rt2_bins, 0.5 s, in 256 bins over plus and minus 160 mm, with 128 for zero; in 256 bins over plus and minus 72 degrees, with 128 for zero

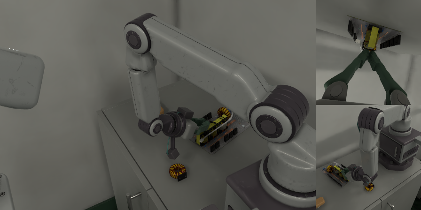R 356 -44 69, 18 -84 -52, 98 21 -1, 0. Camera -257 387 721, 72 -34 -61, -47 -88 -6

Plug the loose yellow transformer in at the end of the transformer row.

0 128 130 132 128 128 128 199
